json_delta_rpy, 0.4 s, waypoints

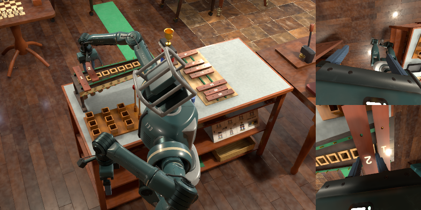R 426 -615 246, 0 0 -100, 93 37 0, 39. L 292 297 459, 0 0 -100, 0 -100 0, 110. Base. Camera 203 1020 1577, -8 -70 -71, -100 10 2

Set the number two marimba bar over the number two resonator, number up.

{"right": {"position": {"x": -0.7, "y": -0.1, "z": -21.3}, "rotation": {"roll": 0.0, "pitch": -0.2, "yaw": 0.0}, "grip": 0.29}, "left": {"position": {"x": -0.2, "y": 0.1, "z": 0.0}}, "base": {"forward": -0.2, "left": -0.1, "turn_left": 0.0}}
